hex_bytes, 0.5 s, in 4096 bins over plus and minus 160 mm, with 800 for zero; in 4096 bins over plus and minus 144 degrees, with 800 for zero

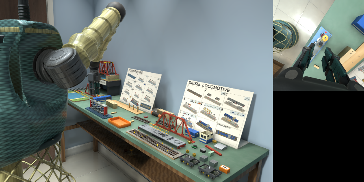R -304 386 1596, 1 100 0, 54 0 84, 34. Base. Camera 529, 1 22 97, 100 -3 0

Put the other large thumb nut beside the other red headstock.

0285D68148027E2807B29800800800
